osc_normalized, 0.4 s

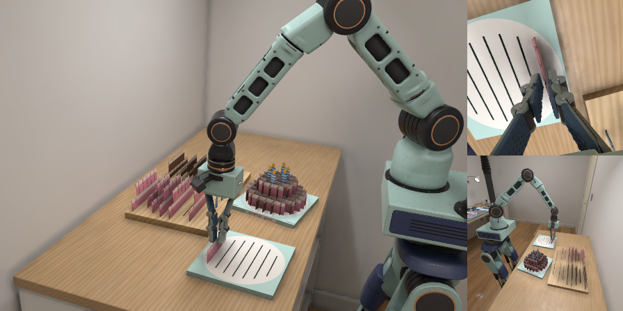R 478 175 62, 0 -1 -100, 100 -9 0, 10. Base. Camera 206 1111 669, 23 -90 -37, -96 -28 6

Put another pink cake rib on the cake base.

[0.115, -0.090, 0.314, 0.001, -0.002, 0.014, 0.86, 0.000, 0.000, 0.000]
